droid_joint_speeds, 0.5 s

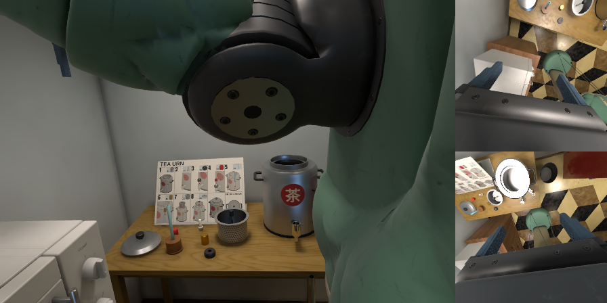R joints 118 28 -92 101 -64 96 -107, 688 2 704, 0 0 -100, 0 -100 0, 110. L joints 38 127 -28 123 122 -87 12, 406 620 660, 0 0 -100, 0 -100 0, 110. Torso joints 802. Base. Camera -205 253 595, 96 8 -25, 7 -99 -8

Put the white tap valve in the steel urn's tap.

[0.00, 0.04, 0.00, 0.02, 0.00, 0.00, -0.02, 0.00, -0.02, 0.01, 0.06, 0.03, 0.01, -0.01, 0.04, 0.00, 0.000, -0.004, -0.074, -0.140]
